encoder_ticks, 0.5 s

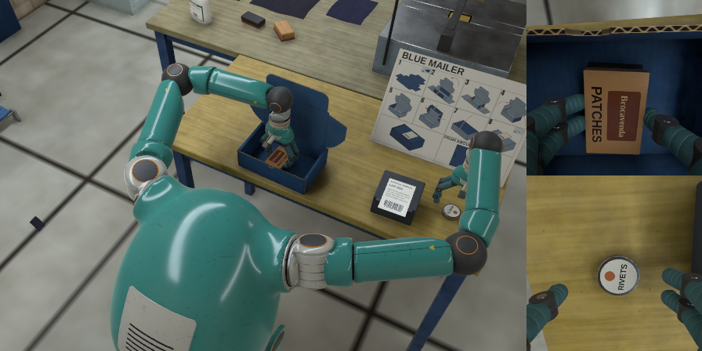R joints 97 93 -53 80 97 -99 -77, 539 -482 852, -1 1 -100, 0 100 1, 90, tips 0 -54 146, 12 53 147, -12 54 147. L joints 129 53 -79 108 -79 88 167, 470 45 834, 1 0 -100, 10 99 0, 51, tips 0 35 145, 12 -34 146, -12 -33 146. Torso joints 298. Base. Camera -449 -429 1976, 56 32 -77, 49 -87 -1
3147,3109,1450,2958,3149,920,1170,90,0,-54,146,12,53,147,-12,54,147,3512,2649,1153,3271,1154,3053,3949,51,0,35,145,12,-34,146,-12,-33,146,298,0,0,2048

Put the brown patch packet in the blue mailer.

3095,3108,1443,2990,3149,982,1187,79,0,-49,146,12,47,147,-12,47,147,3576,2695,1218,3271,1215,3108,3906,63,0,41,145,12,-40,146,-12,-40,146,298,0,0,2048
